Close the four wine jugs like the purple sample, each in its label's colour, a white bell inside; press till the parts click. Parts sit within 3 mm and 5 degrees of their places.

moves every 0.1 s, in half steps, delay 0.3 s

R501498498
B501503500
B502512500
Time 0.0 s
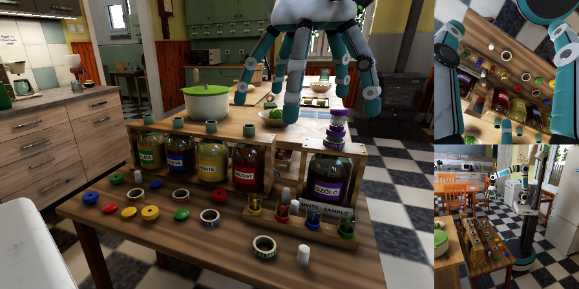C523 R532516337500600500428500570158t500410647i585472647m553573647r447573647l415472647e470421262

B504525500
R495500502 B505537500
B507547500
B508555501
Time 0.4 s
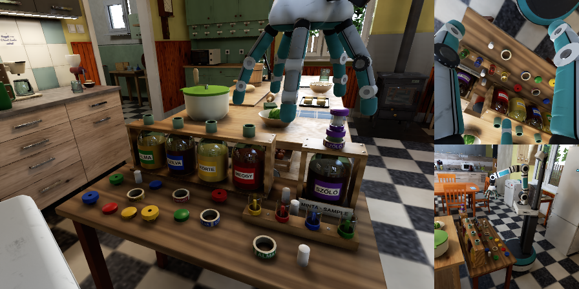C523 R531515339500600500428500570158t500410647i585472647m553573647r447573647l415472647e469421264

B509560501
B510562500
B510562500
B509560500
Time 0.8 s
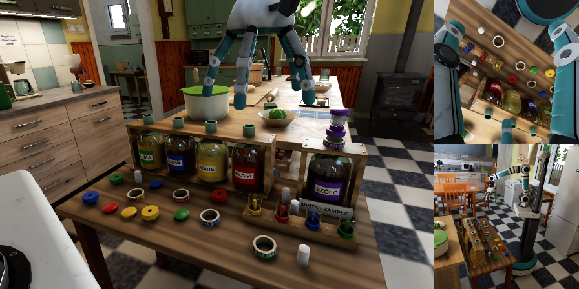C523 R517516357500600500428500570158t500410647i585472647m553573647r447573647l415472647e457421280

B508556500
B507549500
B506539501
B504528501
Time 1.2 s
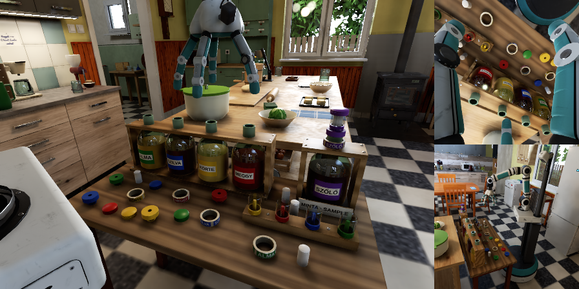C523 R500516379500600500428500570158t500410647i585472647m553573647r447573647l415472647e441421302

B502516500
hold
hold
hold
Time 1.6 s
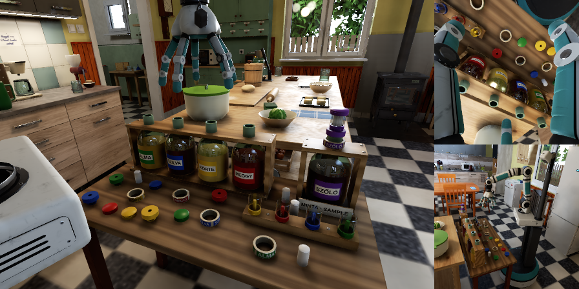C523 R491516392500600500428500569158t500410647i585472647m553573647r447573647l415472647e430421316

hold
hold
hold
hold
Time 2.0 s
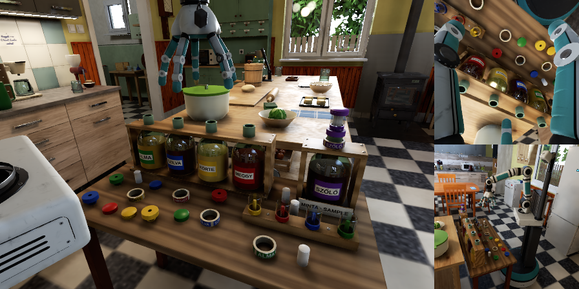C523 R491516391500600500428500570158t500410647i585472647m553573647r447573647l415472647e429421317

hold
R508514491t500503500i497501500m498498500r502498500l503501500
R515534485t500506500i494502500m496495500r504495500l506502500
R523554477500506500500t500509500i492503500m495493500r505493500l508503500
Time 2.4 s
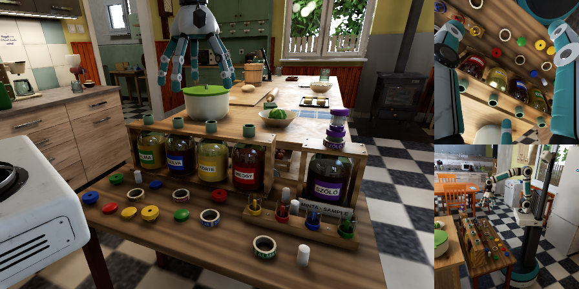C523 R490516392500600500428500569158t500410647i585472647m553573647r447573647l415472647e429421317

R530570472500512500500t500510500i491503500m494492500r506492500l509503500
R538582468500518500500t500509500i490503500m494492500r506492500l510503500
R541590466500522500500t500507500i490503500m494491500r506491500l510503500
R540592463501526498500t500505500i490503500m494491500r506491500l510503500
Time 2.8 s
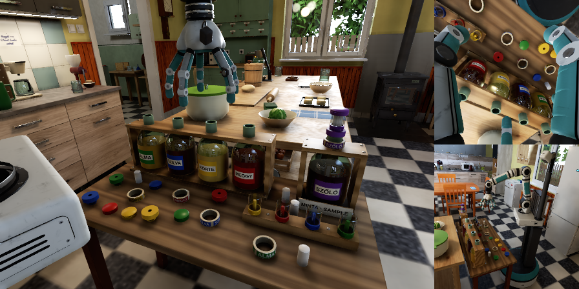C523 R494525388500600500430500572148t500418647i578475647m548566647r452566647l422475647e431422319

R540592463501528498500t500505500i490503500m494491500r506491500l510503500
R540592463501528498500t500506500i490503500m494491500r506491500l510503500
R542592464501528498500t500507500i490504500m494491500r507491500l510504500
R540592463500526500500t500508500i489504500m493491500r507491500l511504500
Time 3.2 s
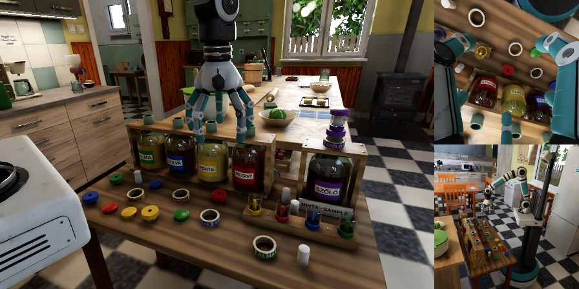C523 R503545381500600500444500583124t500427647i566479647m540556647r459556647l434479647e439424325

R540592463500524500500t500509500i489504500m493491500r507491500l511504500
R539590465501522498500t500509500i490503500m494492500r506492500l510503500
R539590465501520498500t500509500i495501500m497496500r503496500l505501500
R540592463501516498500t500508500i496501500m498497500r502497500l504501500
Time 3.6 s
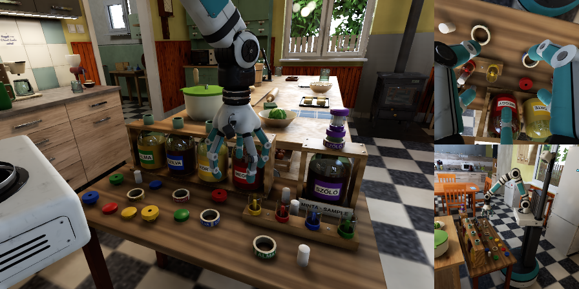C523 R512566374499600500462500592101t500436647i553483647m533545647r467545647l447483647e453429331

R539590465501512498500
R538582468501508498500t500505500
R532572472499504497500t500501499i498501499m499498499r501498499l502501499
R523554477t500508498i489504497m493490497r507490497l511504497
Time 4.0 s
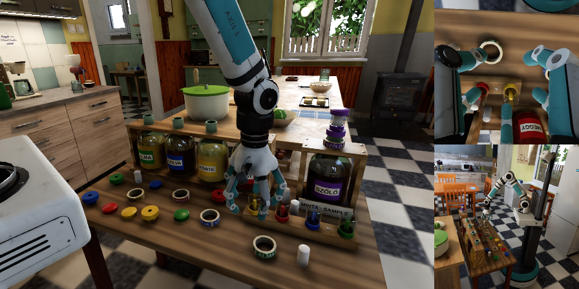C523 R521586366499600500475499597084t500447647i546485647m529539647r471539647l454485647e468439336

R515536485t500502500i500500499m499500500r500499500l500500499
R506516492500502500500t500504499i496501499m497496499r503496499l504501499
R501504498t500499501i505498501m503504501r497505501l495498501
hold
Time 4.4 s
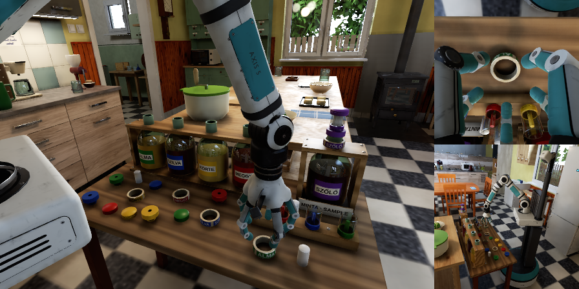C523 R527601361500600500478500598072t500453646i540487645m525534645r475534645l460487645e481449338

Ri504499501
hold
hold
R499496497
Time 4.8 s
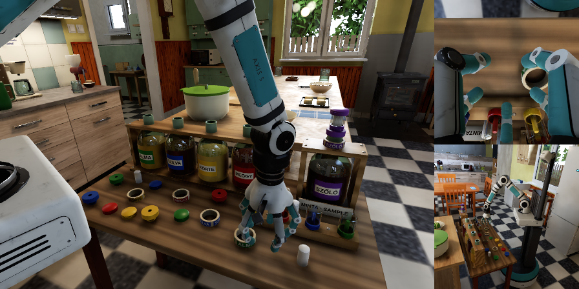C523 R528602360500600500479500598076t500453647i543486646m527537646r473537646l457486646e482451338

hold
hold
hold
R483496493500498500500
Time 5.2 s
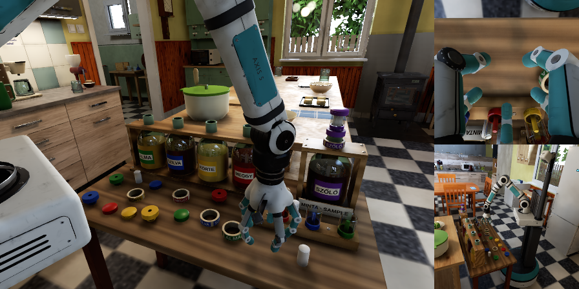C523 R528602360500600500479500598078t500453647i545486646m527537646r473538646l456485646e482451338

R467492490500496500500
R450488494500490500500
R439486504500482500500
R439488526500476500500
R446494549500476500500
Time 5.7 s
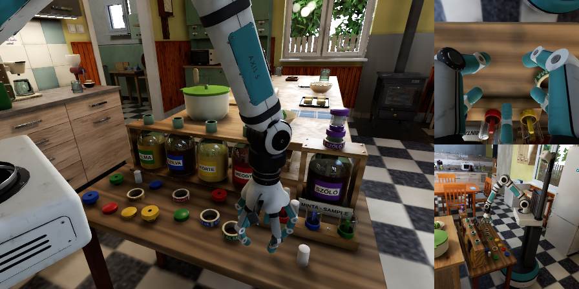C523 R525601359500600500477500597078t500453647i545486646m527537646r473538646l456485646e481449338

R460502561500484500500
R476510561502490501500
R487512549
R493510532
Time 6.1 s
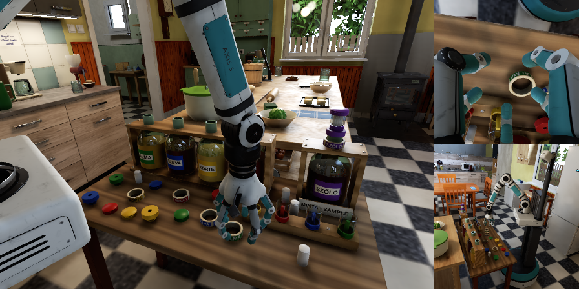C523 R512599365500600500462500593078t500453647i545486646m527537646r473538646l456485646e474445341

R495504515
hold
hold
R501498498
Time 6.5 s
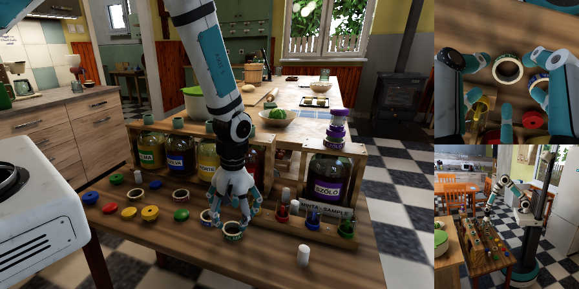C523 R509602376500600500458500591078t500453647i545486646m527537646r473538646l456485646e473448348

R501502498t500502500i499500500m499499500r501499500l501501500
R501522498t500505500i496501500m497496500r503496500l504502500
R501542498500502500500t500505500
R501550498t500505500i496501500m497496500r502496500l504501500
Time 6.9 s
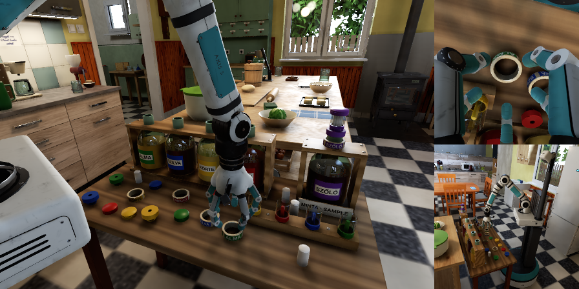C523 R508602377500600500458500591078t500453647i545486646m527537646r473538646l456485646e473448348

R499546497t500505500i496502500m497496500r502496500l504501500
R499532497t500505500i496502500m497496500r503496500l504501500
R499518497t500505500i496501500m497496500r503496500l504501500
R499508497t500505500i496501500m497496500r503496500l504501500
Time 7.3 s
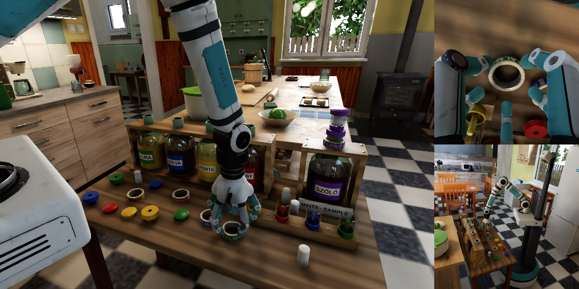C523 R509610377500600500459500591068t500458647i541487646m525534646r475534646l459487646e477454351

Rt500505500i496501500m497496500r503496500l504501500
Rt500501500i496501500m500500501r503496500l504501500
Ri496501500m501501500r501499500l504501500
Ri496501500r500501500l499500500
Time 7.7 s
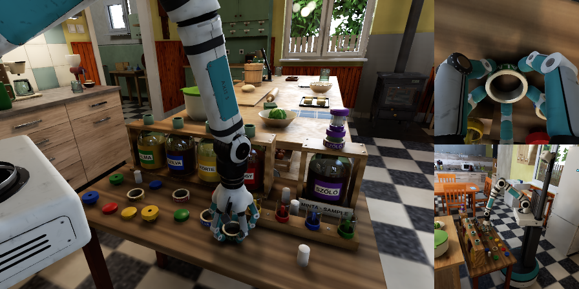C523 R509615377500600500459500591057t500464647i536488646m521529646r478530646l464488646e479458353

Rt500510497i490503497m492489496r507490496l510503497
R500496500t500527487i468510482m478470481r521471481l532511482
R494480504t500539474i453515462m470458461r530458460l548515462
R487464510t500542470i450517455m468456454r532456453l551516455
R473450523i451517456r531456454l550514456
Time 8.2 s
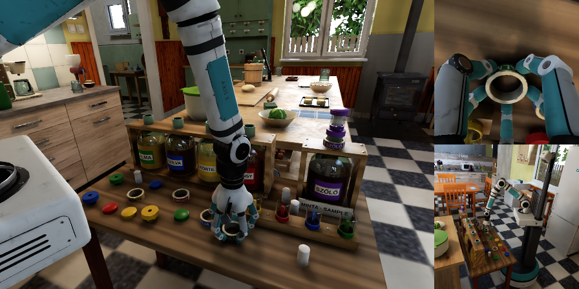C523 R509615377500600500459500591054t500466647i532489647m521529647r480528647l466489646e479458353

R457440538l550513458
R445434552500502500500t500540472
R438434558500506500500
R436436562500508500500
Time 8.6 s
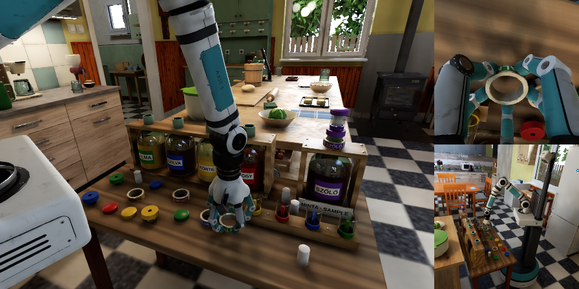C523 R506608380500600500459500591049t500468646i530489645m519527646r482527645l468491645e474452353

R435436563499510502500
R435438565501512503500
R436440568502514501500
R437442569502514501500
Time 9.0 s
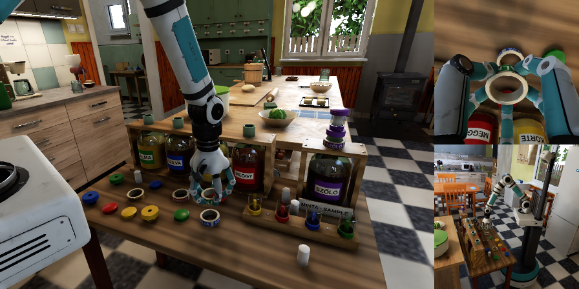C523 R493594392501600500463500593049t500468646i530490645m519527646r481527645l468491645e460443354

R438444571499514502500
R438446573499514502500
R439446576502516501500i452518457r530455455l551512458
R441446575502516501500
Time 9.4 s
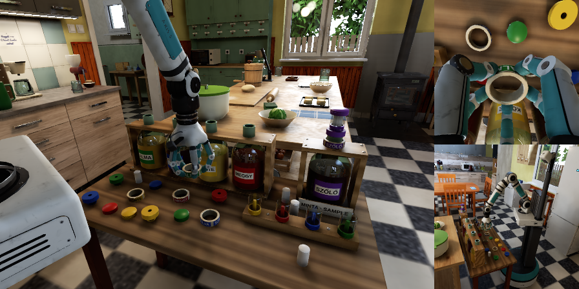C523 R478581408501600500472500596049t500468646i530490645m519527646r481527645l468491645e448437354

R443448576502514501500
R444450578501512503500
R443450580499510502500
R444450583500508500500
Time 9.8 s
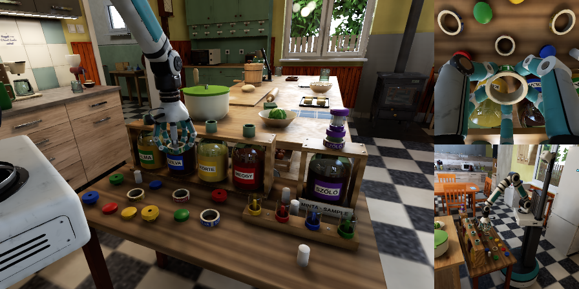C523 R465570424501600500484500599049t500468646i530490645m519527646r481527646l468491645e439436356

R444452583502508501500
R447452582502506501500
R447452582502504501500
R446452583502504501500
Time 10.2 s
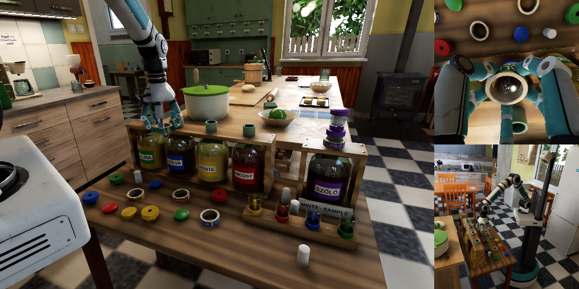C523 R453559443500600499492501600049t500468646i530490645m518528646r481527646l468491645e434438361

R448454580
R453458573
R457462564
R468470547
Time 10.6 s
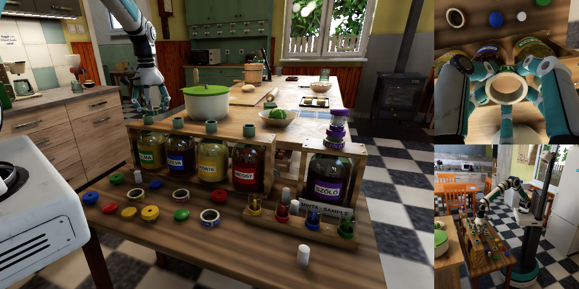C523 R441549462500600500496500600049t500468646i530490645m518528646r481527646l468491645e429444369

R478478532
R489488515
hold
hold
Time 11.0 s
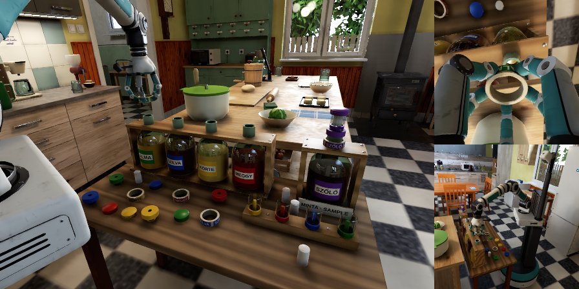C523 R431541476500600500496500600049t500468646i530490645m518528646r481527646l468491645e426453377

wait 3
R502496494
hold
hold
R499498497
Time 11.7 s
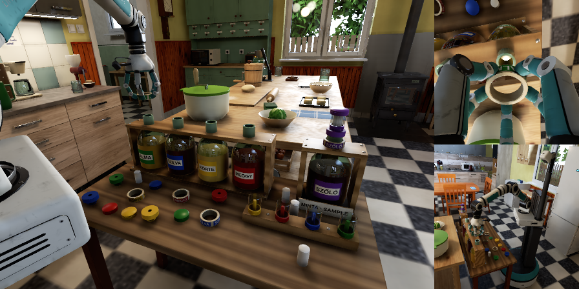C523 R430540479500600500496500600049t500468646i530490645m518528646r481527646l468491645e425454379

hold
R500508496m471455454r530456454l551512457
R500528496
R500542496
R500546496
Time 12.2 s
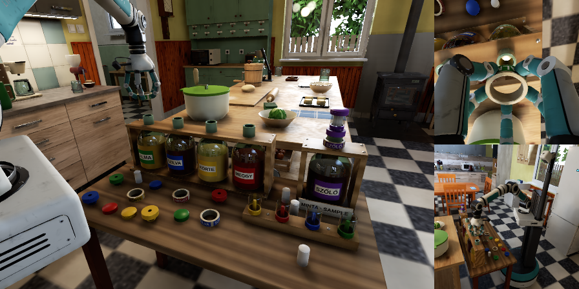C523 R430540478500600500496500600049t500468646i530490645m518528646r481527646l468491645e425454378

R501544498
R502544496
R500542496
R499538497
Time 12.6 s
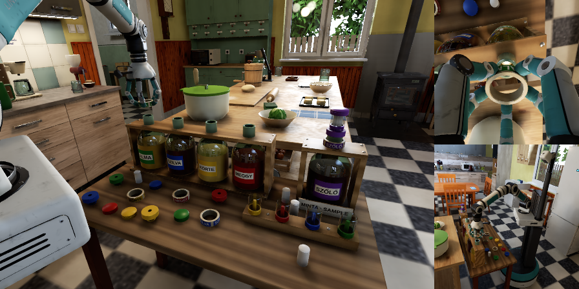C523 R430548478500600500496500600049t500468646i530490645m519527646r481526645l468490645e425456380

R499534497
R500534496
R502528496
R501518498
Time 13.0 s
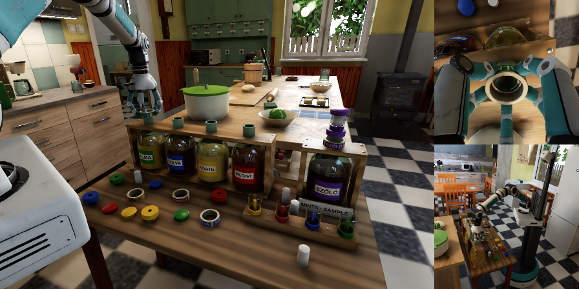C523 R430558478500600500496500600049t500468646i530490645m519527646r481526645l468490645e426459382

R499510497
hold
hold
hold
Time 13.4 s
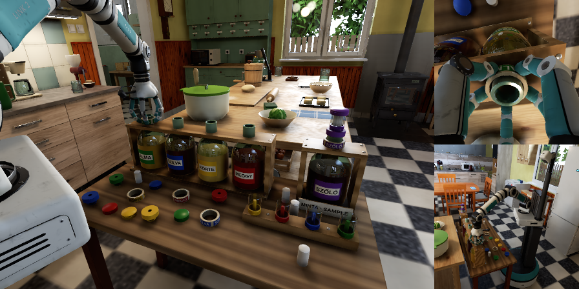C523 R430565478500600500496500600049t500468646i530490645m519527646r481526645l468490645e426462384

R501498498t500523489i471512483m482472483r518472483l531507484
R501500498t500500501i499500500m500499500r500499500l501500500
Rt500499500i500500501m500500501r500500501l500500501
Ri500501500m500501500r500500499l500500499
Rt500500499i500500499r500500499l501500499
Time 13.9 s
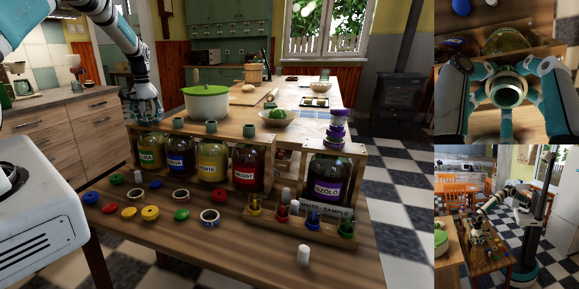C523 R430565478500600500496500600050t500468646i530490645m519527646r481527646l468490645e426462384

R500498496t500500499m500500499l500500499
R500482496t500496500i504499500m503503500r498503500l497499500
R500460496t500491500i510497500m506507499r495507500l492497500
R501440487t500488501i513496501m508509500r493510501l489496501
R501432472t500492500i509497500m505506500r495507500l492497500
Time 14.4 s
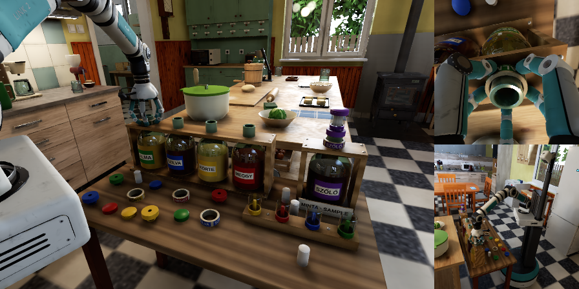C523 R430565478500600500496500600055t500465646i533489646m520530646r479529646l466489646e426462384

R498444440500496500500i504499500l496498500
R495466411500492500500t500499500i501500500r499501500l499499500
R492494398500486500500
R488520401498480499500
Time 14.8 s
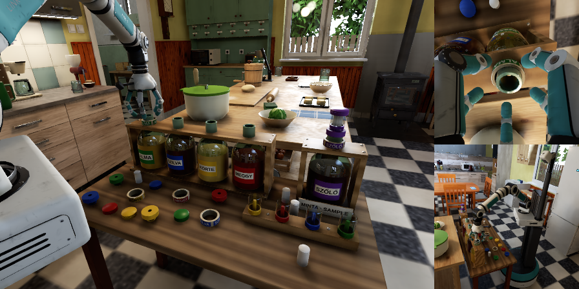C523 R430555475500600500496500600076t500454647i544486646m527537646r473537646l456486646e426455379

R484546412498478499500
R483564423500480500500
R487576433499484502500
R491584441497486501500
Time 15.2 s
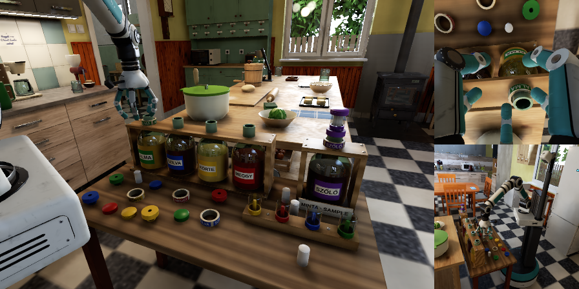C523 R429553455500600501486499599078t500453647i545485646m527538646r472538646l455485646e424441366

R493588447498490499500
R496588448500492500500
R501588448
R503586447500498500500
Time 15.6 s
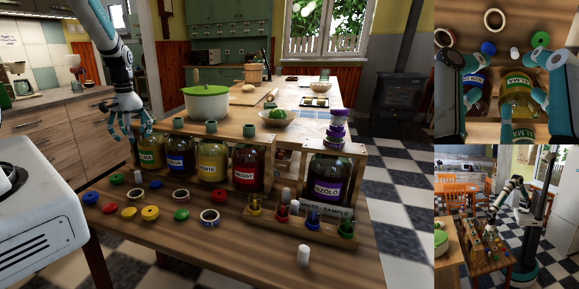C523 R425569441500600500473500596078t500453647i545485646m527538646r472538646l455485646e424440364

R504578450500498500500
R506566457
R506550466
R504534476
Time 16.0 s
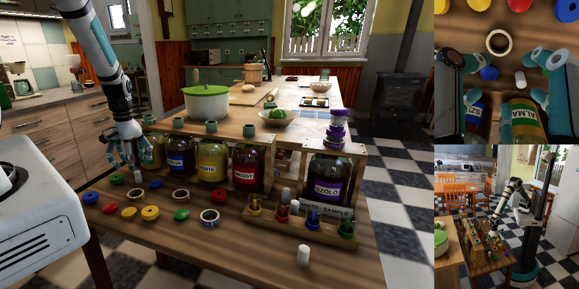C523 R425589430500600500469500595078t500453647i545485646m527538646r472538646l455485646e424444370

R502516486
hold
hold
hold
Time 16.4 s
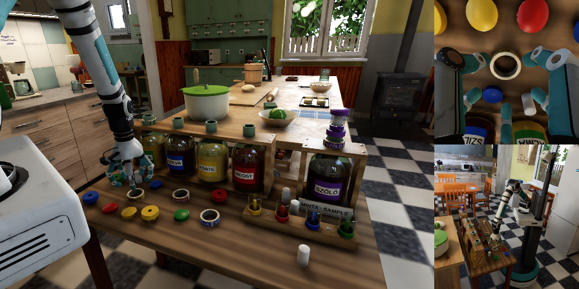C523 R426601423500600500468500595078t500453647i545485646m527538646r472538646l455485646e425449374

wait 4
R501520498t500503500i497501500m499498500r502498500l502501500
R499542497t500505500i496501500m498496500r503496500l504501500
R499552497t500505500i496501500
R499546497t500505500i496501500m498497500r503496500l504501500
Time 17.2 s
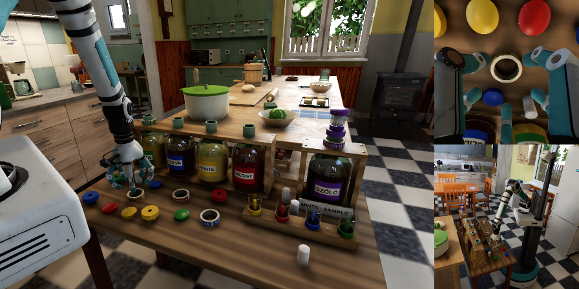C523 R426602422500600500468500595078t500453647i545485646m527538646r472538646l455485646e425449374

R501532498t500505500i496501500m497497500r503496500l504501500
R502518496t500505500i496502500m497497500l504501500
R502508496t500505500i496502500m498497500r503496500l504501500
Rt500505500i496501500m498497500r503496500l503502500
